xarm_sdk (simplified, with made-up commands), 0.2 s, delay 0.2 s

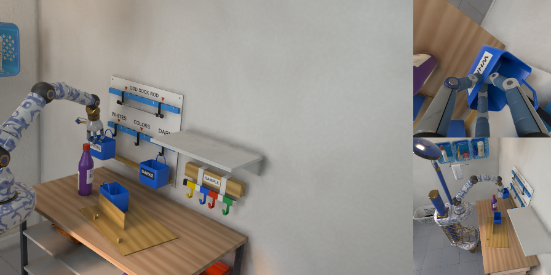R 678 177 1024, 25 17 -95, 97 0 25, 0, tips 0 -8 146, 6 6 145, -6 5 146. Base. Camera -629 -1523 1759, 77 57 -30, 62 -78 11
arm.set_servo_cartesian([677.8, 177.3, 1024.4, 165.2, -9.7, 92.7])
arm.set_gripper_position(2)
arm.move_thumb(0.0, -8.5, 145.8)
arm.move_index(5.7, 5.8, 145.3)
arm.move_middle(-5.9, 5.2, 146.2)
base.move(0.0, 0.0, 0.0)

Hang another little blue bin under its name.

arm.set_servo_cartesian([681.0, 176.2, 1016.2, 164.8, -9.8, 92.6])
arm.set_gripper_position(0)
arm.move_thumb(0.0, 3.3, 139.3)
arm.move_index(-7.1, -3.6, 136.3)
arm.move_middle(8.1, -5.4, 136.0)
base.move(-0.2, 0.0, 0.0)
